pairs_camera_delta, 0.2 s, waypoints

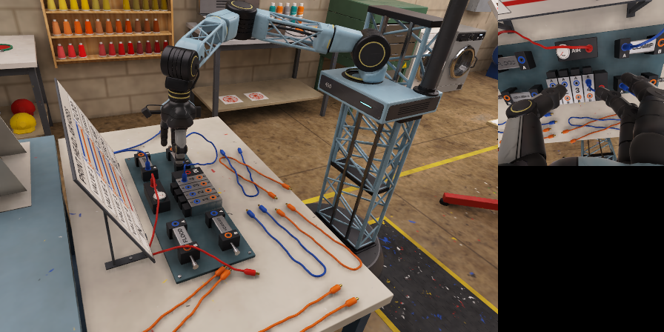R -222 -42 1078, -14 84 52, -31 -54 78, 52, tips 0 -39 176, 30 79 178, 0 37 178, -30 103 173. Base. Camera 746, 8 -84 -54

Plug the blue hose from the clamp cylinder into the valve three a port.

position x=-1 y=-8 z=-2 rotation rx=-0.6 ry=-0.2 rz=+1.1 grip=+8 thumb thumb_x=+0 thumb_y=-5 thumb_z=-3 index index_x=+0 index_y=+26 index_z=-11 middle middle_x=+0 middle_y=+5 middle_z=-3 ring ring_x=+0 ring_y=+14 ring_z=-10 | base forward=+0 left=+0 turn_left=+0.0
